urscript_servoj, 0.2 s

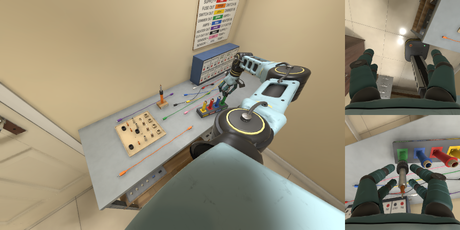R joints 83 106 -99 57 -78 73 69, 207 -766 134, 8 -5 -100, 50 87 0, 29, tips 19 -23 131, 19 22 131, -19 21 131, -19 -21 131. L joints 136 66 -115 117 -67 98 -41, 391 268 328, 0 0 -100, 0 -100 0, 112, tips 19 66 131, 19 -66 131, -19 -66 131, -19 66 131. Torso joints 722. Base. Head -52 50. Camera 100 -62 618, 40 -51 -76, -78 -62 0
servoj([1.4495, 1.8568, -1.7262, 0.9957, -1.3576, 1.2726, 1.2014]) # right
rq_move(189) # right
set_thumb([0.019, -0.023, 0.131]) # right
set_index([0.019, 0.022, 0.131]) # right
set_middle([-0.019, 0.021, 0.131]) # right
set_ring([-0.019, -0.021, 0.131]) # right
servoj([2.3671, 1.1605, -2.0068, 2.0484, -1.1644, 1.7056, -0.7229]) # left
rq_move(0) # left
set_thumb([0.019, 0.066, 0.131]) # left
set_index([0.019, -0.066, 0.131]) # left
set_middle([-0.019, -0.066, 0.131]) # left
set_ring([-0.019, 0.066, 0.131]) # left
set_torso([0.722])
set_base([0.000, 0.000, 0.0000])
set_head([-0.9011, 0.8644])

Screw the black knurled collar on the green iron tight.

servoj([1.4722, 1.8503, -1.7365, 0.9807, -1.3220, 1.3152, 0.6011]) # right
set_head([-0.8990, 0.8646])
